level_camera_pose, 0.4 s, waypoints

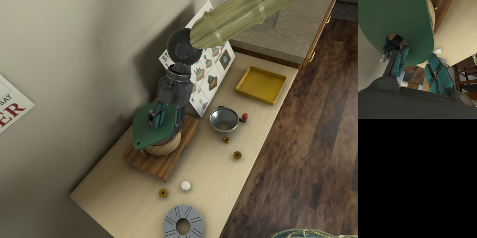R -92 487 319, -32 86 -39, 87 11 -48, 50. Camera 675, -9 82 57, 99 12 0
R477622330468586461587511452050

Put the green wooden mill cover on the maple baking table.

R479605329468586461587511452040
